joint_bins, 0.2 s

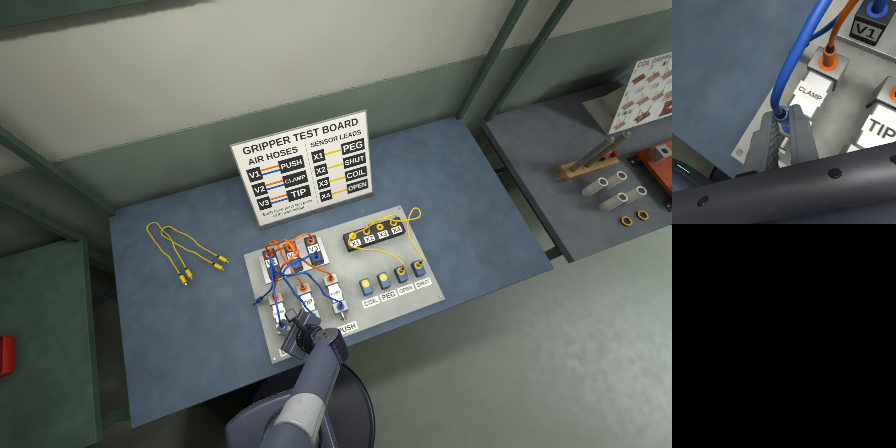R joints 44 8 126 50 57 -121, 339 -68 113, 46 44 -77, 70 -71 1, 13. Torso joints 438. Base. Camera 209 -142 1086, 35 -16 -92, -34 -94 3

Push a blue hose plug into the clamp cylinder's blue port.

128 131 129 130 126 124 0 128 128 128 128
